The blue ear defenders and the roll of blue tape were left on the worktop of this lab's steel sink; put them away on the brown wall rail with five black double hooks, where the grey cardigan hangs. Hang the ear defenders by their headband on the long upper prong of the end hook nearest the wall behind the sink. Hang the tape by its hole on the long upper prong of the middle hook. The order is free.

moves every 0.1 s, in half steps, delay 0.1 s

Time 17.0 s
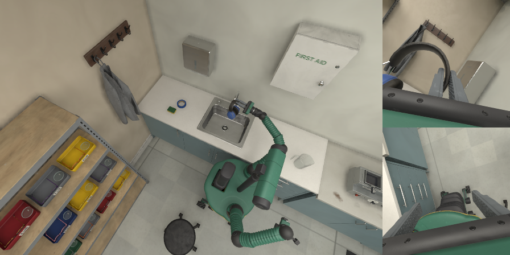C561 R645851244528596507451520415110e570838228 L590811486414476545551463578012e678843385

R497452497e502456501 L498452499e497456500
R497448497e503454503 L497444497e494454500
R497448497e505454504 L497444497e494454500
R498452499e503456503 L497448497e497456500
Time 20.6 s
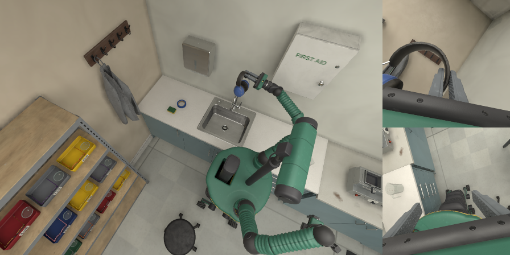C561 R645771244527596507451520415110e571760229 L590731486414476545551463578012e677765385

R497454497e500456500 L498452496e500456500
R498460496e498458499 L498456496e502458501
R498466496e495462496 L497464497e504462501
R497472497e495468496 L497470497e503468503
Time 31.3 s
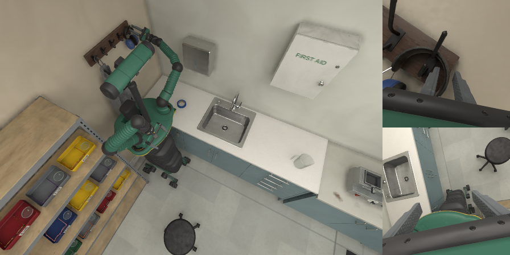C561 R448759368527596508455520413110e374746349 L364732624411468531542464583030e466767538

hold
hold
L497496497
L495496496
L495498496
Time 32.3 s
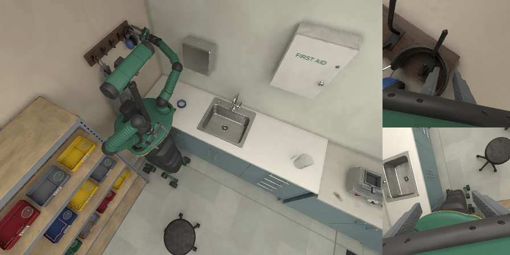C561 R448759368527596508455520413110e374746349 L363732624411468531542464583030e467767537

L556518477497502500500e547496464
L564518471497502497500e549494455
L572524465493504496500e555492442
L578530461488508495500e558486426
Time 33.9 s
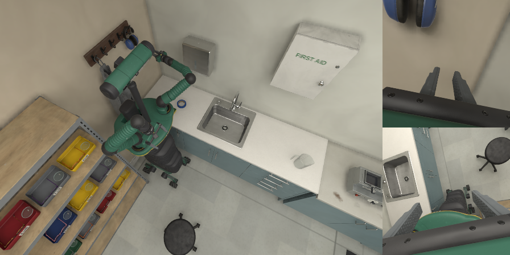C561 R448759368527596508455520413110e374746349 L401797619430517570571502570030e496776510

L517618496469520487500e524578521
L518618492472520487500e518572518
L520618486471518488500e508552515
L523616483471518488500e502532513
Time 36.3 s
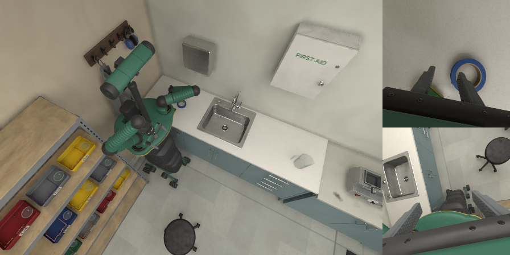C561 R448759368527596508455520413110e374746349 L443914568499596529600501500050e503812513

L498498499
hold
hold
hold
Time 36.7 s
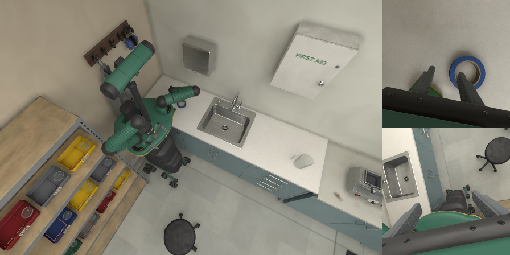C561 R448759368527596508455520413110e374746349 L444915567500596529600500500050e503812513

hold
L497498503
hold
hold
hold
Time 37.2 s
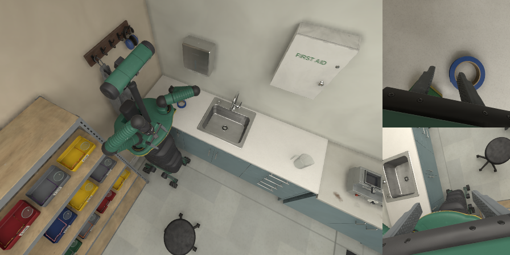C561 R448759368527596508455520413110e374746349 L444915568500596529600500500050e503812513

L508516497
L518536494
L522548495
L521552497e501534490
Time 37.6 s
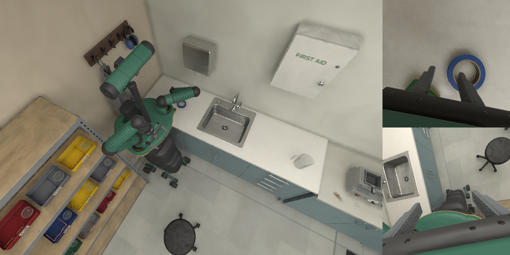C561 R448759368527596508455520413110e374746349 L447920567500596529600500500050e503813512

L514552502e498540493
L505548507
L501544511
L500542513
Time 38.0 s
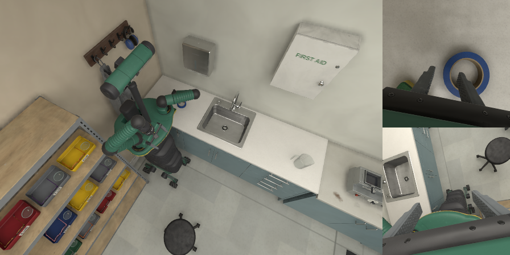C561 R448759368527596508455520413110e374746349 L450931568500596529600500500050e503821511

L498538511
L497532510
L498518506
hold
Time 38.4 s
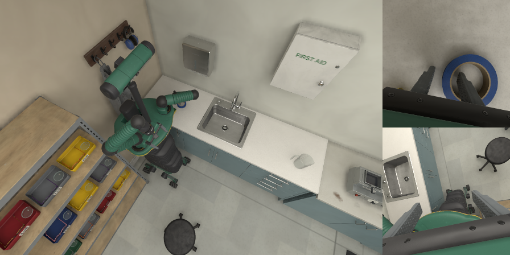C561 R448759368527596508455520413110e374746349 L450939571500596529600500500050e500826514

hold
L498496499500502500460
L498496499500502500460
L497496500500500500460
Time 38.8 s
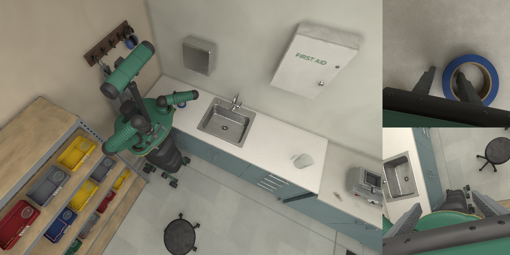C561 R448759368527596508455520413110e374746349 L450940571500596529600500499040e500827514

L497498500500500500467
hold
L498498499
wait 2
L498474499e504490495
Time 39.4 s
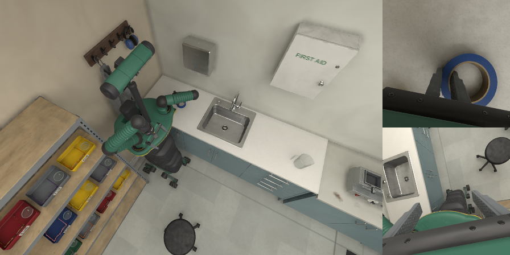C561 R448759368527596508455520413110e374746349 L450939571500596529600501499019e500827514

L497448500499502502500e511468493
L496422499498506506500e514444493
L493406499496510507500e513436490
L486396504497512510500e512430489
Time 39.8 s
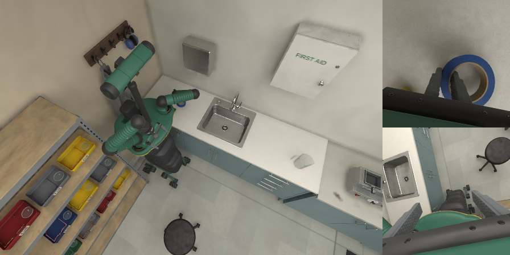C561 R448759368527596508455520413110e374746349 L450931571498596528600503497022e502821513

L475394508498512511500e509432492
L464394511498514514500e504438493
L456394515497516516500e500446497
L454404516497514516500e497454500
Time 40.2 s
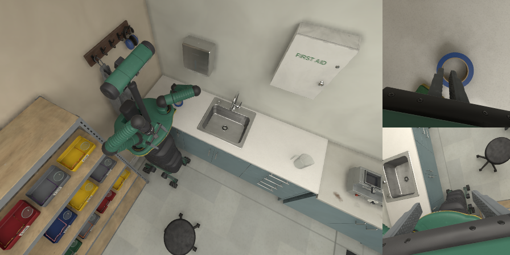C561 R448759368527596508455520413110e374746349 L446909572493596527599510488007e504807510

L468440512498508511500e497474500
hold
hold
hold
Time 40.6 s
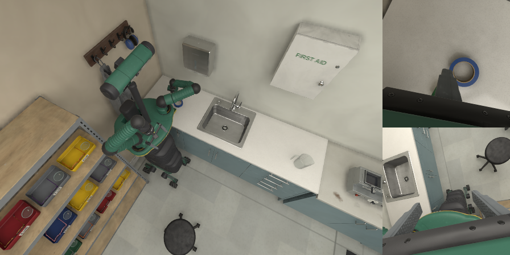C561 R448759368527596508455520413110e374747349 L440896574488596526597518481000e503801510

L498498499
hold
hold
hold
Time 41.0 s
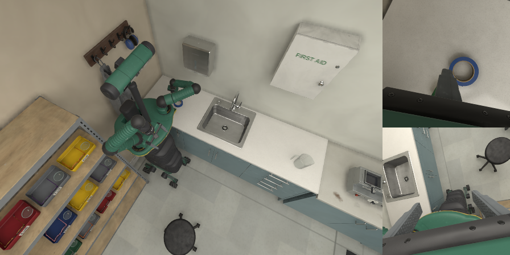C561 R448759368527596508455520413110e374747349 L440896574487596526597518481000e504801510

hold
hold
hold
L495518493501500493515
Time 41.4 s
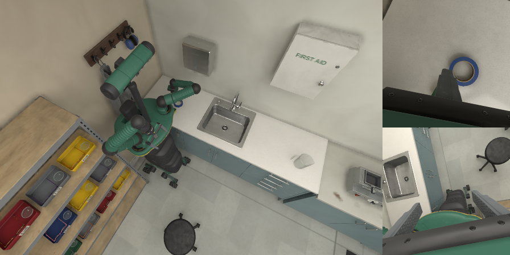C561 R448759368527596508455520413110e374747349 L440896574487596526597518481000e504801510

L492544488502502486540
L490570484501502480539e484548547
L490586484501502477532e476566553
L494592492501502480500e471574549
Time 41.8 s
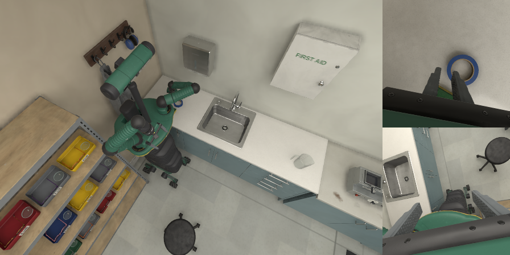C561 R448759368527596508455520413110e374746349 L439905572495596527598510480032e501806516

L497590500502502486500
L502582510
L503574515
L503562515
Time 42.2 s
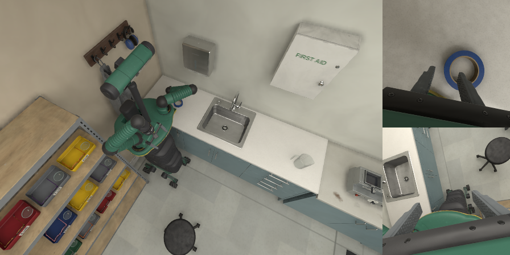C561 R448759368527596508455520413110e374747349 L439924572505596527598500479050e496820524

L501550514e488536505
L501540511501500498500e492532501
L499534510e490528502
L500520506
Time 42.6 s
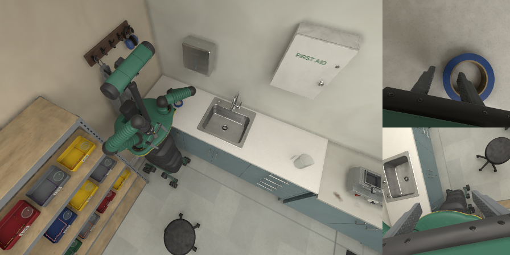C561 R448759368527596508455520413110e374747349 L439936576506596527598500479050e493828526

hold
hold
L498496499500500500460
L498496499500500500460
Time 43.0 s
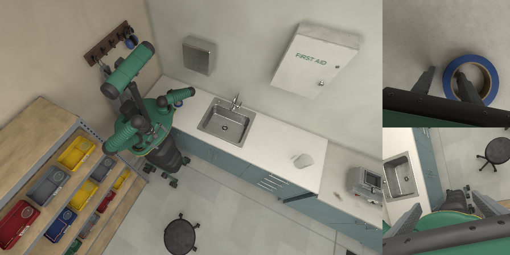C561 R448759368527596508455520413110e374747349 L440939576506596528598500479050e492830526

L497496500500500500460
L497496500500500500466
hold
hold
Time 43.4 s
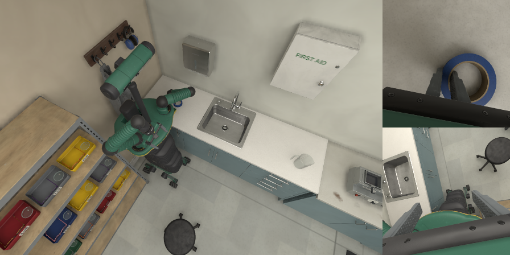C561 R448759368527596508455520413110e374747349 L440939576506596528598500479018e492830526

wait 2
L497474497499504502500
L497446497499506504500
L497420497498508506500
L494406498496510507500e520442489
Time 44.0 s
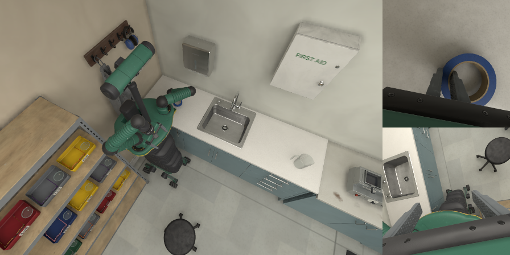C561 R448759368527596508455520413110e374747349 L440934576505596527597501477018e493827526

L490396497495514509500e519446484
L483394496494516513500
L474390496494520516500
Re502500501 L467388495493524518500e509448487
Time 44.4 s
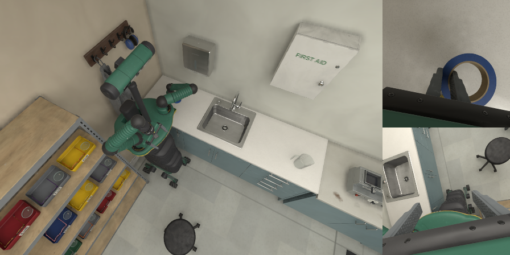C561 R448759368527596508455520413110e374746349 L438914576500597524594508468018e498815522

L460386495490526521500e505456488
L457388495490526521500e503460490
L456388496490526521500e501462493
L454388495490526521500e500466494
